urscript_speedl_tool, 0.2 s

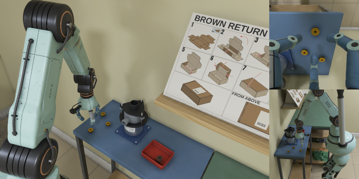R -192 742 752, 0 100 -1, -43 1 90, 56, tips 0 -36 146, 31 18 147, -31 18 146. Base. Camera 834, 2 59 80, 100 -4 0

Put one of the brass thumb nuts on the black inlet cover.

speedl(in_tool([0.011, 0.005, 0.104, 0.00, 0.00, 0.00]), a=5)
rq_move(155)
set_thumb([0.000, 0.000, 0.000])
set_index([0.000, 0.000, 0.000])
set_middle([0.000, 0.000, 0.000])
set_base([0.000, 0.000, 0.00])
